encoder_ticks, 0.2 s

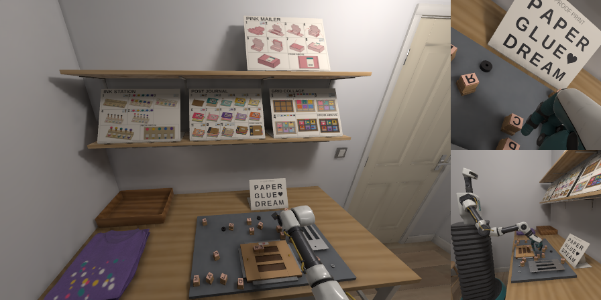R joints 24 28 75 18 -64 13, 551 -469 91, 0 0 -100, 95 -32 0, 17, tips 15 24 124, 15 70 125, 6 43 74, -10 40 66, -21 39 59. Torso joints 456. Base. Camera 81 -30 757, 90 -24 -37, -26 -96 0
2320,2364,2900,2250,1321,2194,17,15,24,124,15,70,125,6,43,74,-10,40,66,-21,39,59,456,0,0,2048

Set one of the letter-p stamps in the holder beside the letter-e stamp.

2329,2355,2860,2246,1350,2182,17,15,24,124,15,69,125,6,43,74,-10,40,65,-21,39,59,456,0,0,2048
